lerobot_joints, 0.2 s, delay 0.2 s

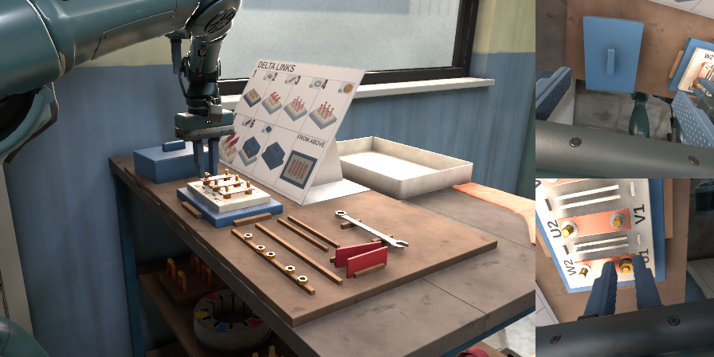R joints 107 -14 -121 67 -59 66 157, 449 118 80, 1 0 -100, -100 -6 -1, 19. L joints 107 52 -88 84 -81 106 -147, 498 321 266, 0 0 -100, 0 -100 0, 110. Torso joints 389. Base. Camera 79 -711 355, 50 81 -31, 85 -53 0
{"right_j1.pos": 107.0, "right_j2.pos": -14.1, "right_j3.pos": -121.3, "right_j4.pos": 67.4, "right_j5.pos": -59.2, "right_j6.pos": 66.1, "right_j7.pos": 156.9, "right_grip.pos": 17, "left_j1.pos": 107.4, "left_j2.pos": 52.0, "left_j3.pos": -88.4, "left_j4.pos": 83.6, "left_j5.pos": -80.8, "left_j6.pos": 106.3, "left_j7.pos": -146.9, "left_grip.pos": 100, "t1.pos": 389.2, "forward.pos": 0.0, "left.pos": 0.0, "turn_left.pos": 0.0}

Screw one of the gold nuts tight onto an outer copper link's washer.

{"right_j1.pos": 104.2, "right_j2.pos": -12.4, "right_j3.pos": -117.1, "right_j4.pos": 67.9, "right_j5.pos": -64.7, "right_j6.pos": 68.6, "right_j7.pos": 120.8, "right_grip.pos": 17, "left_j1.pos": 107.4, "left_j2.pos": 52.0, "left_j3.pos": -88.4, "left_j4.pos": 83.6, "left_j5.pos": -80.8, "left_j6.pos": 106.3, "left_j7.pos": -146.9, "left_grip.pos": 100, "t1.pos": 389.2, "forward.pos": -0.1, "left.pos": -0.2, "turn_left.pos": 0.0}
